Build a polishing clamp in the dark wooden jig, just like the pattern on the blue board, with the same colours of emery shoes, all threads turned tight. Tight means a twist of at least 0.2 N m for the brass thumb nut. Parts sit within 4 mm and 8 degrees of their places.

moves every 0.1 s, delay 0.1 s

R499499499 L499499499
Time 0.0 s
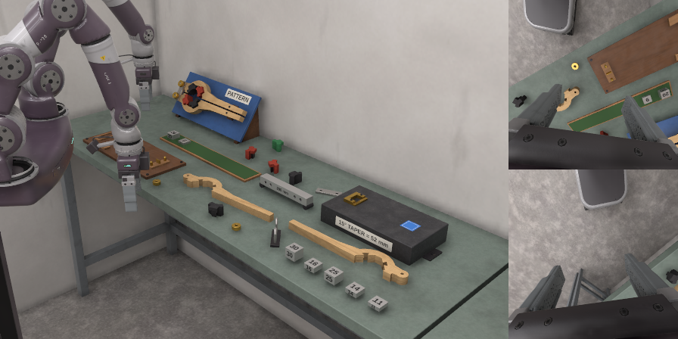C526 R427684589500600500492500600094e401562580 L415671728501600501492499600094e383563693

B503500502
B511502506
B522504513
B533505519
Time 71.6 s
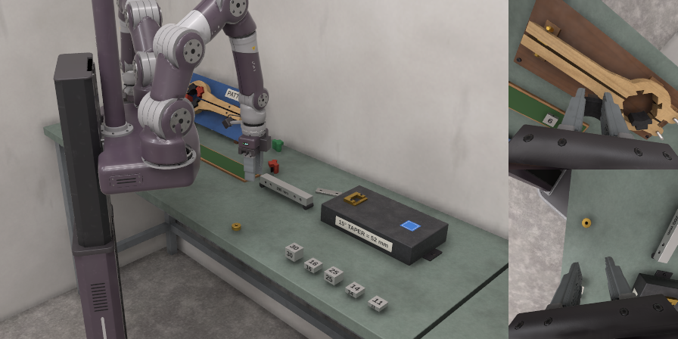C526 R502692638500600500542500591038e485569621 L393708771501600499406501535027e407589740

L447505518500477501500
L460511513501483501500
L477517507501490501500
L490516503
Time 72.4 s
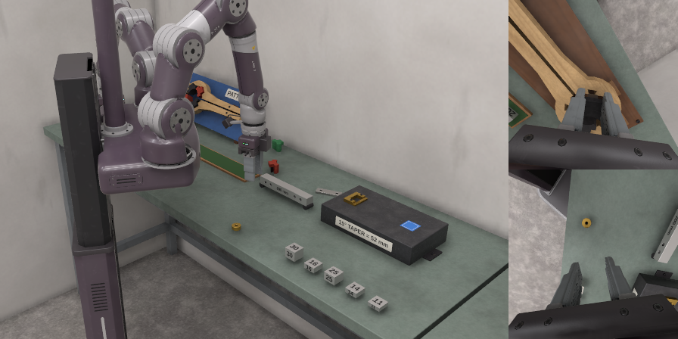C526 R502692638501600500542500591038e485569621 L372714778500600500400500505027e393602742

hold
R500500499
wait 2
L501504499
L501509500501499500500
L501510500
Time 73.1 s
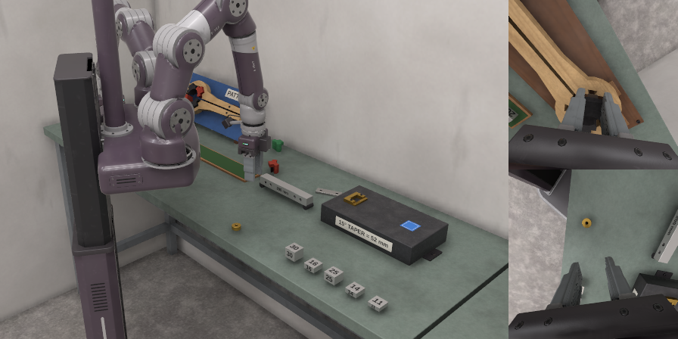C526 R502692638501600500542500591038e485569621 L372715779500600500400500505027e393602743

L501508499
L501507499
L501507499
hold
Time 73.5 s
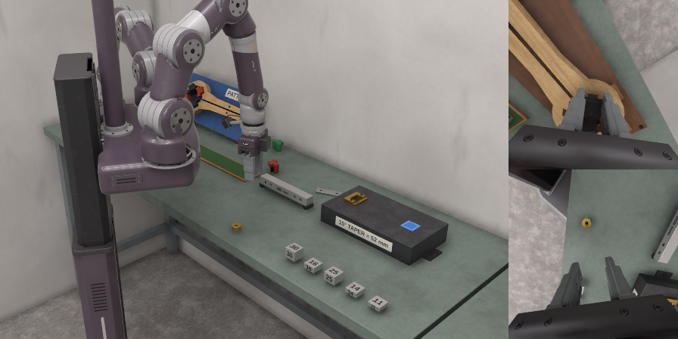C526 R501692638501600500542500591038e485569621 L372720779500600501400500504027e393606744

L500501499
L500499499
hold
hold
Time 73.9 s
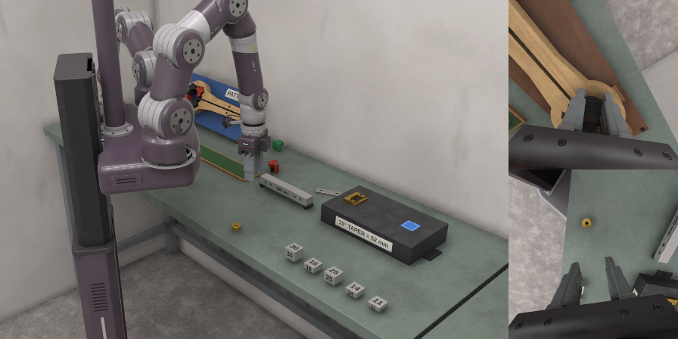C526 R502692638501600500542500591038e485569621 L372721779500600501400500504027e393607744

hold
L500502499
L500506499
L501508499
L501508499
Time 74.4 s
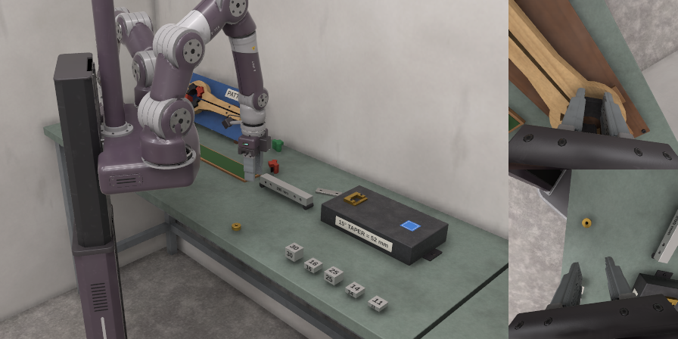C526 R502692638501600500542500591038e485569621 L372723779500600501400500505027e392608744

hold
hold
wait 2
L500500499500500500511
hold
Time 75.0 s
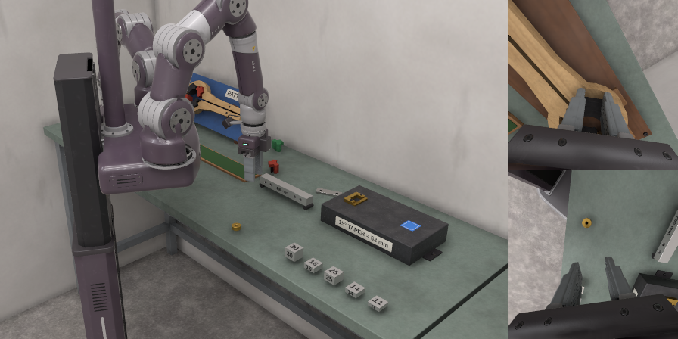C526 R502692638501600500542500591038e485569621 L372724779500600501400500504027e392610744

L500500499
hold
L502493498
L506481497500499500500
